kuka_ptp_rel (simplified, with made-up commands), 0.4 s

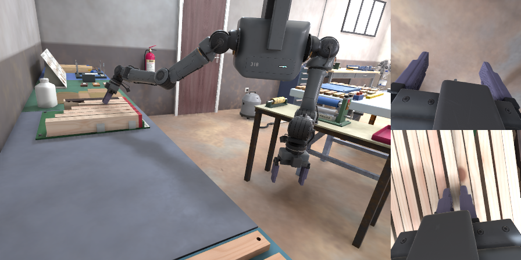R joints -5 48 134 51 -1 -80 -66, -129 -916 103, 26 -43 -86, -85 -53 1, 17. L joints 11 -6 -23 91 -3 -104 27, 460 53 26, 0 0 -100, 0 -100 0, 94. Torso joints 542. Base. Camera 1243 -275 489, -93 -4 -35, -7 99 7

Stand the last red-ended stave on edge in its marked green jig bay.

R: PTP_REL {A1 0.03, A2 -0.04, A3 -0.01, A4 0.10, A5 -0.01, A6 -0.06, A7 0.00}
R: GRIP(32.2)
